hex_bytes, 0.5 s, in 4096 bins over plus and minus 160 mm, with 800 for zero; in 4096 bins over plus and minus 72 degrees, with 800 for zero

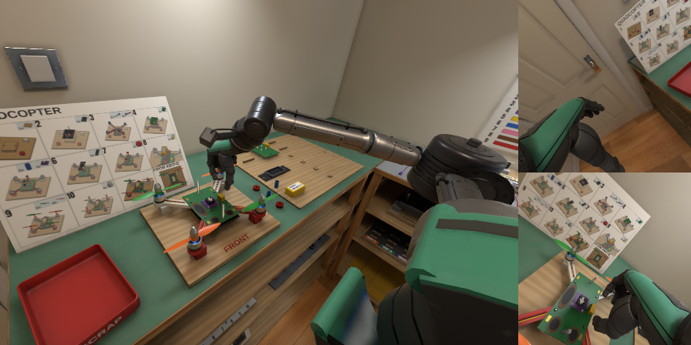R -67 315 457, 0 100 0, -68 0 73, 24, tips 15 19 124, 15 73 125, 6 43 74, -10 40 66, -21 39 59. L -464 217 -38, -1 100 0, 71 1 -71, 96, tips 15 12 123, 21 -106 124, 4 -106 125, -13 -107 122, -28 -104 102. Base. Head -46 26. Camera 1303, 5 52 85, 99 -10 0

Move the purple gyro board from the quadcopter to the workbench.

91582282C807803801C717FC7CE8137F683E8098047FF80A80180C7FD8077FA80C800800800800800800000800800800800800800800800800800800800800800800800800800800800
